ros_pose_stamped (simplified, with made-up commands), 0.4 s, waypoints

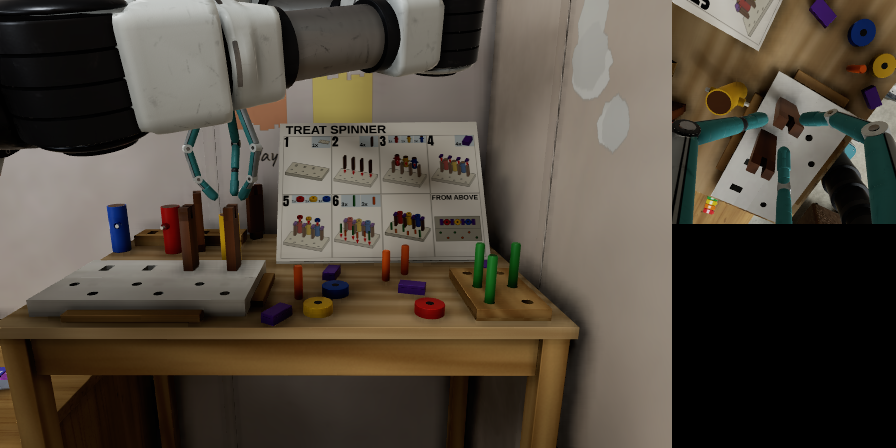R 427 -194 160, -1 -1 -100, -100 -7 1, 40, tips 0 -27 200, 23 13 200, -23 13 200. Camera -298 -439 287, 97 9 -24, 9 -100 -1
pose: {position: {x: 0.4271, y: -0.1940, z: 0.1595}, orientation: {x: 0.732, y: -0.682, z: 0.001, w: 0.006}}
gripper: {position: 0.0403}
thumb: {thumb_x: 0.0000, thumb_y: -0.0268, thumb_z: 0.2000}
index: {index_x: 0.0227, index_y: 0.0132, index_z: 0.2000}
middle: {middle_x: -0.0231, middle_y: 0.0131, middle_z: 0.1997}

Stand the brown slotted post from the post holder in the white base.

pose: {position: {x: 0.5590, y: -0.1782, z: 0.1697}, orientation: {x: 0.571, y: -0.817, z: 0.052, w: -0.068}}
thumb: {thumb_x: 0.0000, thumb_y: -0.0271, thumb_z: 0.1999}
index: {index_x: 0.0225, index_y: 0.0132, index_z: 0.2001}
middle: {middle_x: -0.0239, middle_y: 0.0134, middle_z: 0.1997}
